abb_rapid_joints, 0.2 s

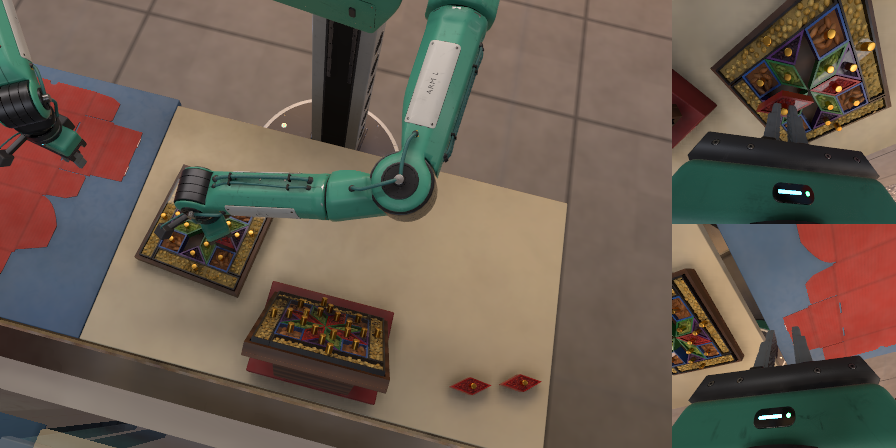R joints 83 66 -107 103 -98 68 -136, 531 -406 152, 0 0 -100, -8 -100 0, 24. L joints 74 6 -103 80 76 -74 35, 551 -68 100, 0 0 -100, -68 -73 0, 11. Torso joints 789. Base. Camera 806 247 1139, -33 -7 -94, -35 93 5
T_ROB_R: MoveAbsJ [83.4,65.6,-107.4,102.7,-98.3,67.6,-136.4], vmax, fine, tool0;
T_ROB_R: g_MoveTo 23.8;
T_ROB_L: MoveAbsJ [74.4,6.2,-102.8,80.1,76.4,-73.7,34.7], vmax, fine, tool0;
T_ROB_L: g_MoveTo 10.6;
Set_torso [789.0];
Set_base [0.0,0.0,0.0];

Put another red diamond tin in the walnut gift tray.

T_ROB_L: MoveAbsJ [73.6,6.0,-103.1,79.3,75.6,-72.9,34.2], vmax, fine, tool0;
T_ROB_L: g_MoveTo 0.0;
